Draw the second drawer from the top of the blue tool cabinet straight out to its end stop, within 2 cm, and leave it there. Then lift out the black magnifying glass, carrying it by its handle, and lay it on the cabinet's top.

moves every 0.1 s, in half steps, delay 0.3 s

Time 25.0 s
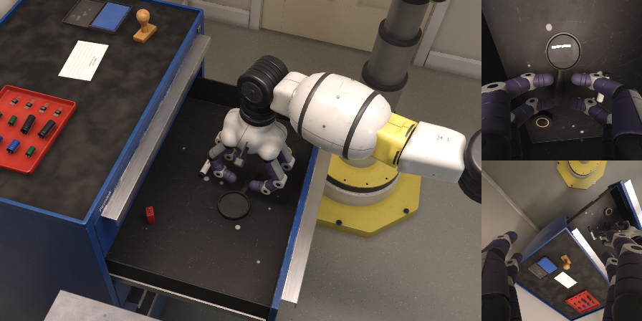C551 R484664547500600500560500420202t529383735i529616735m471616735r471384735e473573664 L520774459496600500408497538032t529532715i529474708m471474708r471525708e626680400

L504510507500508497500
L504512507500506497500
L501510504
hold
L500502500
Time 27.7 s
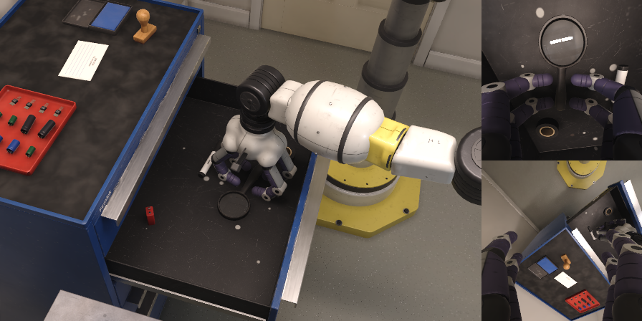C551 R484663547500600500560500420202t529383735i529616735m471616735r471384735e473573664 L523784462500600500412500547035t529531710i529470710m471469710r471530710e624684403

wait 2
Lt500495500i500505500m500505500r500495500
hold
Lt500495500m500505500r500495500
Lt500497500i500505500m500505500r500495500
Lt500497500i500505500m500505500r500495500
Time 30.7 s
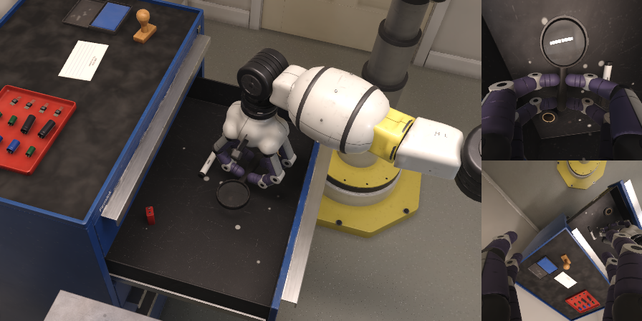C551 R484664547500600500560500420202t529383735i529616735m471616735r471384735e473574664 L522770462499600500411499546010t529519709i529484709m471478709r471522709e624679401

L466394509504492501500
L462398510504492501500
L455398509504490501500
L451400510504488501500
L446408512504488501500
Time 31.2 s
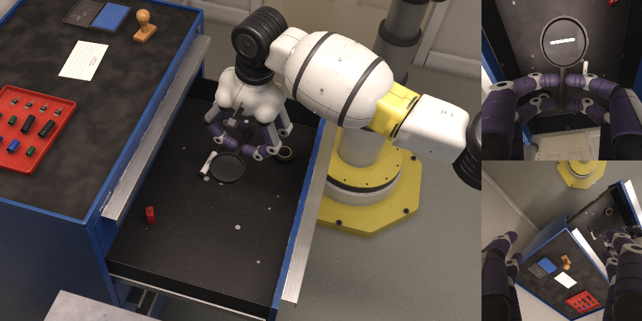C551 R484663547500600500560500420202t529383735i529616735m471616735r471384735e473574664 L516743464496600503409496541010t529519709i529484709m471478709r471522709e620668400

L438414512504488504500
L431416513504488504500
L427424515504488504500
L420432519503488503500
L411440525501486504500
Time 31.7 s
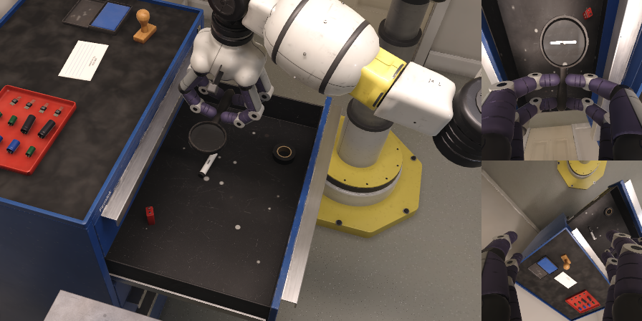C551 R484664547500600500560500420202t529383735i529616735m471616735r471384735e473573664 L503721467495600507405493531009t529519709i529484709m471478709r471522709e609657404

L407450529500488506500
L406466534497490506500
L404478538496490507500
L403490545494490509500
L409500545492492509500
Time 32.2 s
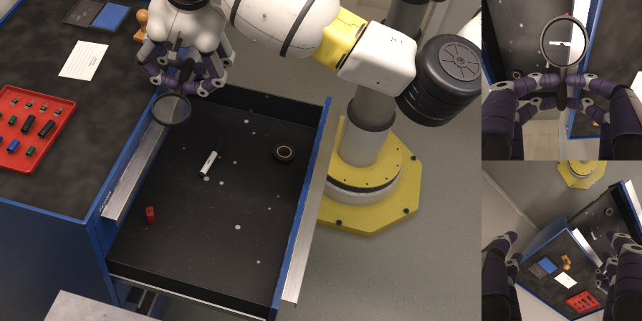C551 R484663547500600500560500420202t529383735i529616735m471616735r471384735e473573664 L479703473493599511402491519009t529519709i529484709m471478709r471522709e592647417

L413510546490492510500
L423518545490494510500
L438526537490496510500
L451526530492496509500
L468526522
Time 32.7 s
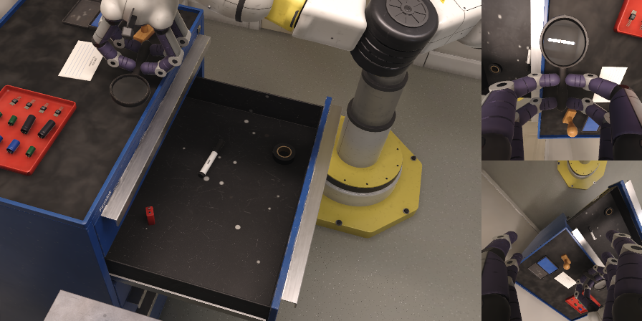C551 R484664547500600500560500420202t529383735i529616735m471616735r471384735e473573664 L455702484491599507401490512009t529519709i529484709m471478709r471522709e574640440

L482524513496498507500
L492516503
L497506500
hold
hold
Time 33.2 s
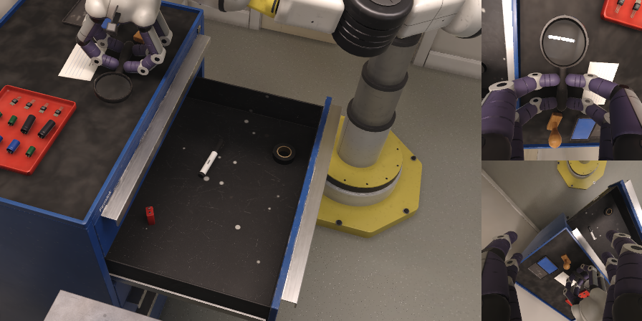C551 R484664547500600500560500420202t529383735i529616735m471616735r471384735e473573664 L446707489488599502401488510009t529519709i529484709m471478709r471522709e567641453

hold
hold
L500506500
L500510500
L500512500
L499510499
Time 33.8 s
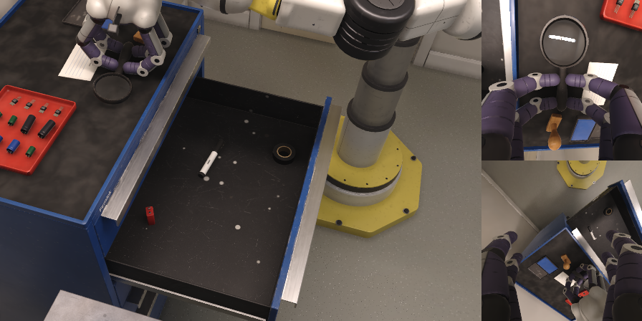C551 R484664547500600500560500420202t529383735i529616735m471616735r471384735e473574664 L445708489486599502401486510009t529519709i529484709m471478709r471522709e568641452

L500510500
L500512500
L500512500
L500498500
hold
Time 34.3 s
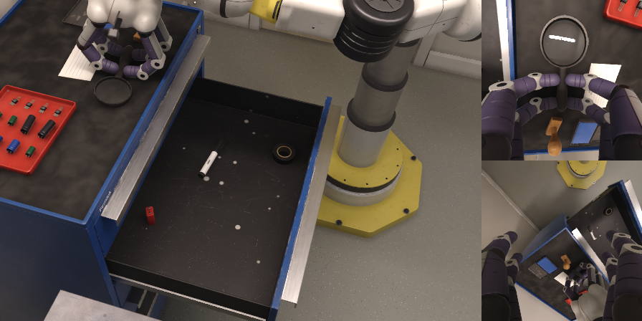C551 R484664547500600500560500420202t529383735i529616735m471616735r471384735e473574664 L445711489486599502401486510009t529519709i529484709m471478709r471522709e568643452

hold
hold
hold
hold
Lt500489494i500518490m500519491r500479489
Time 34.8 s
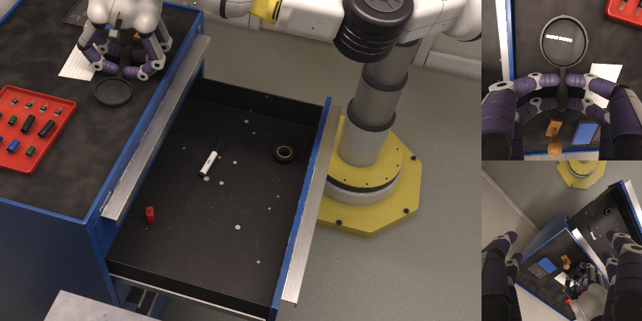C551 R484664547500600500560500420202t529383735i529616735m471616735r471384735e473574664 L445711489487599502401486510009t529519709i529484708m471479709r471522710e568643452

Lt500496498i500507497m500508497r500491496
Lt500501500i500499500m500500501r500501500
Lt500503500i500497500m500498500r500502500
Lt500505499i500496499m500496499r500504499
Lt500510500i500487500m500490500r500508499
Li500488501m500491501r500507500
Li500491502m500495502r500504501
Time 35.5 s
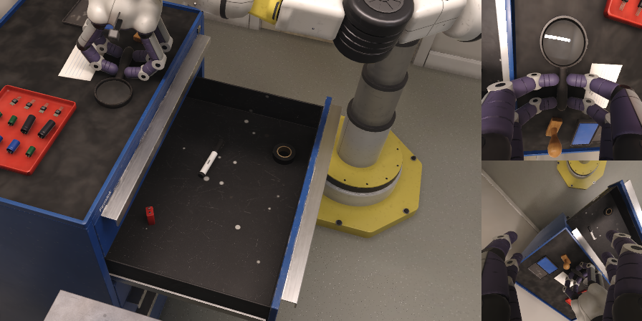C551 R484664547500600500560500420202t529383735i529616735m471616735r471384735e473574664 L445711489486599502401486510014t529522710i529482709m471477710r471525711e568643452

Lt500501501
hold
hold
hold
L500500500
L501488499i500499500
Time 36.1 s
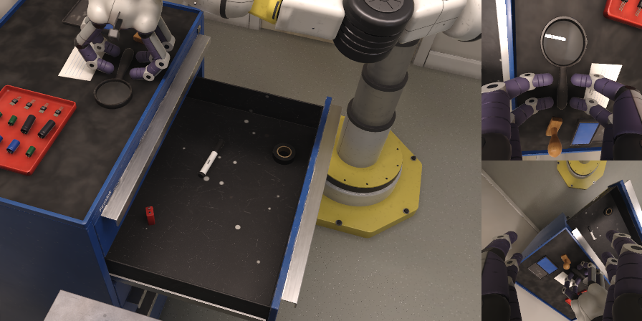C551 R484664547500600500560500420202t529383735i529616735m471616735r471384735e473574664 L445711489486599502401486510035t529531711i529470710m471469710r471531710e568643452

L504472499
L510450498
L517434497
L537424491
L561426487
L585444479
L599460476
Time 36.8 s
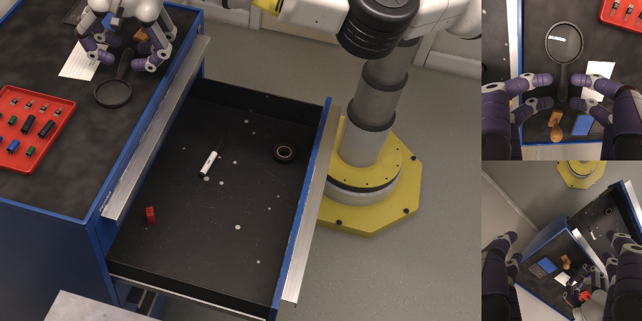C551 R484664547500600500560500420202t529383735i529616735m471616735r471384735e473574664 L447702489486599502402486510036t529530711i529469710m471469711r471531710e569638449

L604476473
L607480473
L600482475
L595484478
L576488482
